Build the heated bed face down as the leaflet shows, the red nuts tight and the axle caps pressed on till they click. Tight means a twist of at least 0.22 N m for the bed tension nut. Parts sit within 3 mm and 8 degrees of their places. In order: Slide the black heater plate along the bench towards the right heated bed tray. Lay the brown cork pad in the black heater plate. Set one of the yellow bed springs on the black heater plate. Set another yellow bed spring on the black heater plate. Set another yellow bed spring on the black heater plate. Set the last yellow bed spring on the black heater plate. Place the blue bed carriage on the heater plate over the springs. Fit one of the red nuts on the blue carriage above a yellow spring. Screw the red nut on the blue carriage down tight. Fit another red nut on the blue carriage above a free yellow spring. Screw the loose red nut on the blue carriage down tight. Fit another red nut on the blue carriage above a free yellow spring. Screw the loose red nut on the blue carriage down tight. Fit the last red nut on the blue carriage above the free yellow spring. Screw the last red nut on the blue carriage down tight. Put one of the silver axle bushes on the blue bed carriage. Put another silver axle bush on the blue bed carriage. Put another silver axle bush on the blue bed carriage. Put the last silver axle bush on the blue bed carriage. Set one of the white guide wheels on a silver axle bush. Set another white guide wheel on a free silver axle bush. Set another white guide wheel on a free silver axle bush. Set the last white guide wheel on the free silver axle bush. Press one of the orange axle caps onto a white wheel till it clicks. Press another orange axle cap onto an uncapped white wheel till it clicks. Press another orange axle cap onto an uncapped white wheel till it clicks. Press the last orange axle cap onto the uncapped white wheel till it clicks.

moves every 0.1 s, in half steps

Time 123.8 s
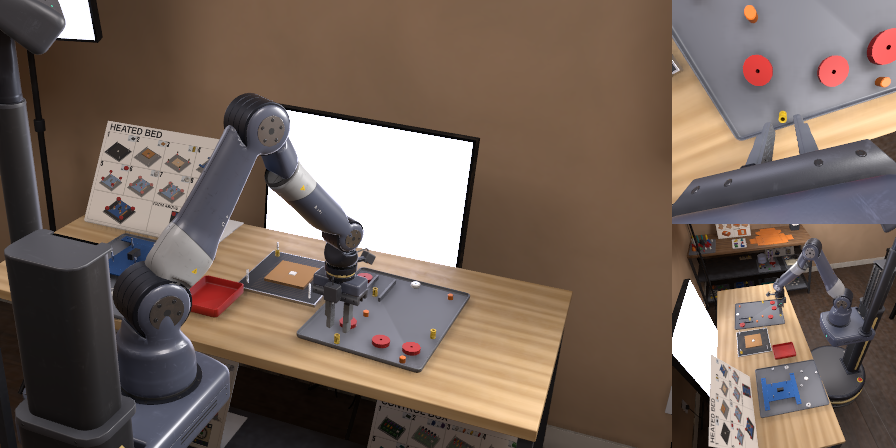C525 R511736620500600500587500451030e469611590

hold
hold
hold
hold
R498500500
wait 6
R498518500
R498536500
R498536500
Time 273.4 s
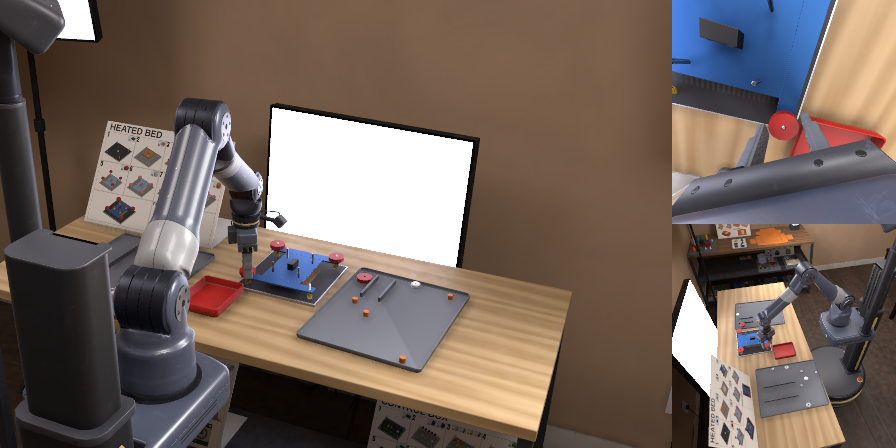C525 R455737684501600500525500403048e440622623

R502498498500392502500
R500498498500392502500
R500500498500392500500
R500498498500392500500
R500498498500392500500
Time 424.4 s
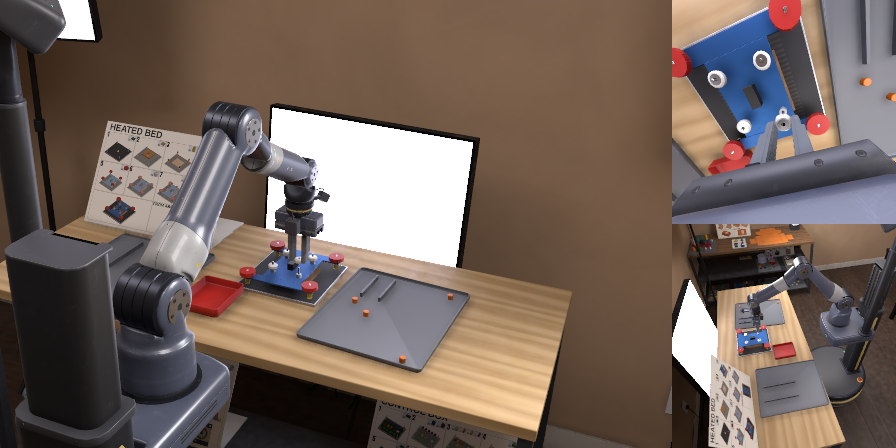C525 R487727682500600500590500455022e455622618

R500510498
hold
hold
R500498498
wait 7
R498498498
hold
hold
hold
R500502498
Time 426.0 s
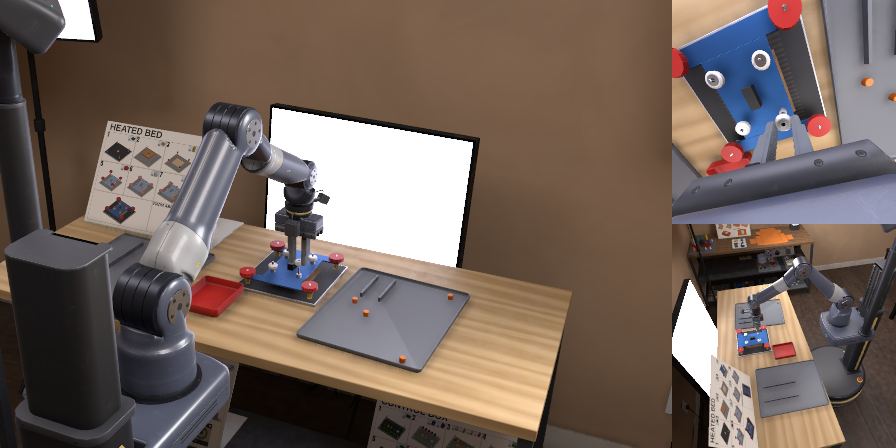C525 R487728682500600500590500456022e455623618

R498506498
R498508498
R498508498
R500510498
R500510498
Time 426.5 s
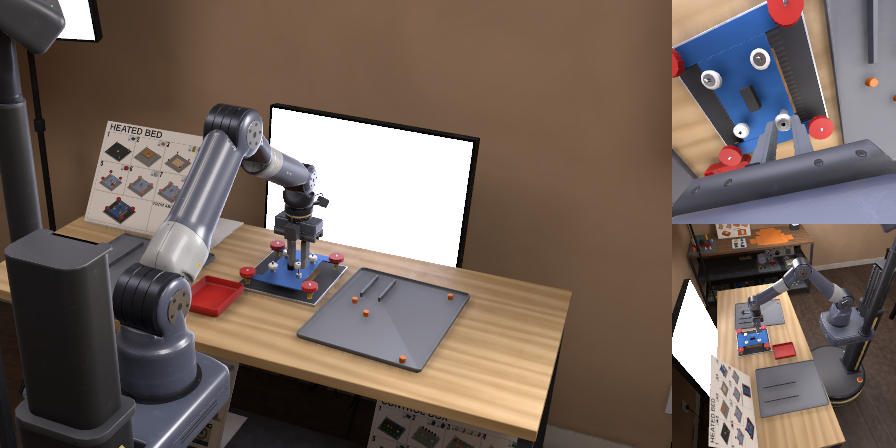C525 R487730682500600500590500456022e455624619

R498510498
R500510498
R500510498
R500510498
R498510498
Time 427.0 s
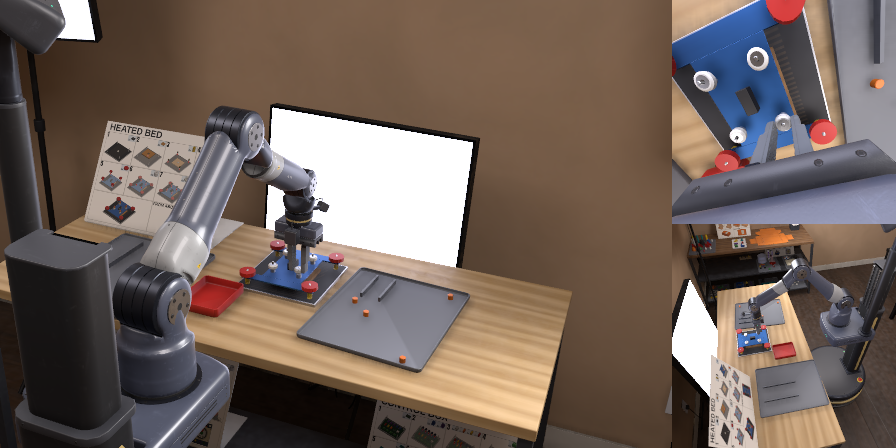C525 R487734682500600500590500456022e456625620

R498510498
hold
hold
R500500498500500500515
R500500498500500500512
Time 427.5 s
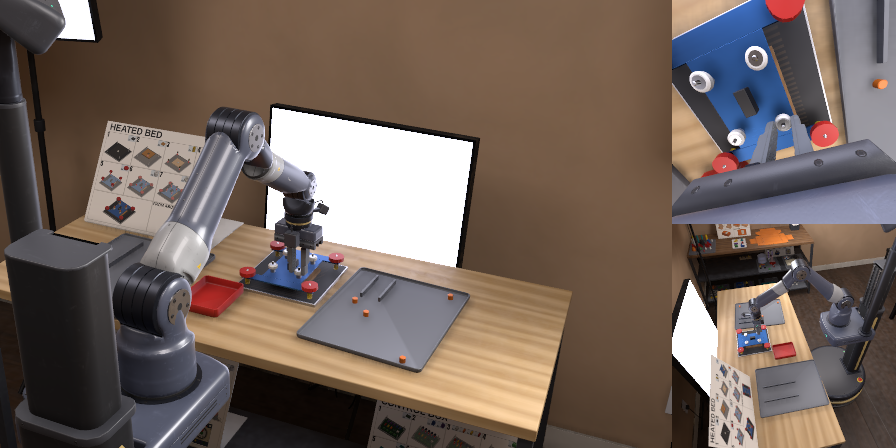C525 R487735681501600500590500456025e456626621

hold
hold
R500496498
R502478498
R508456494500502500496
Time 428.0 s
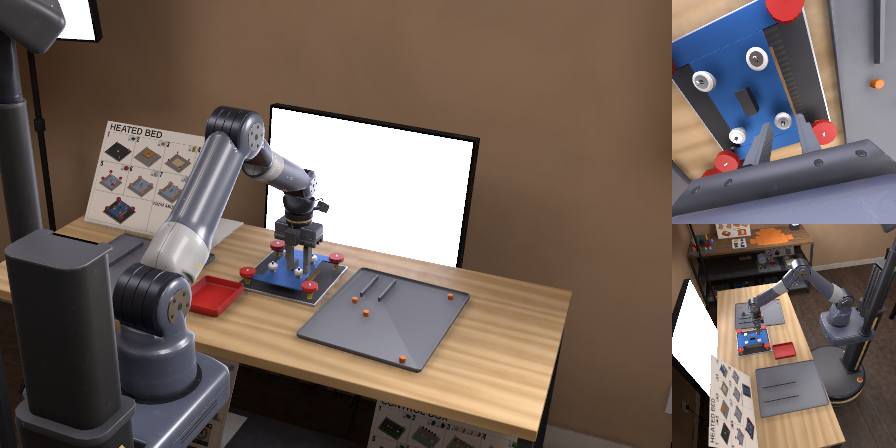C525 R487732682501600500590500456031e456625620

R537450480500508500500
R570460466500516500500
R591478457500520502500
R601492454500522502500
R601504454500522500500
